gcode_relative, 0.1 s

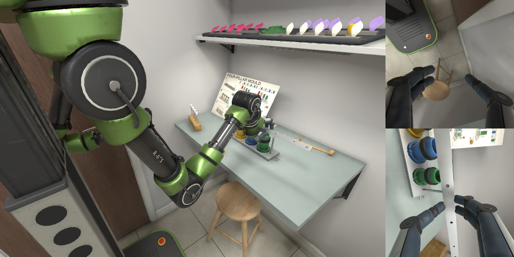R 656 -153 1042, 85 6 -52, 52 4 85, 14, tips 0 -16 145, 12 15 146, -12 15 147. L 272 270 860, 10 3 -99, 46 89 7, 56, tips 0 37 145, 12 -36 147, -12 -37 147. Base. Camera 51 -568 1484, 43 74 -52, 84 -54 -8

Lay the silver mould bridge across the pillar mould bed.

T1 G91 G1 X1.5 Y5.0 Z-0.7 A-2.5 B0.6 C4.9 S0.0
T2 G91 G1 X0.0 Y0.0 Z0.0 A0.0 B0.0 C0.0 S56.6
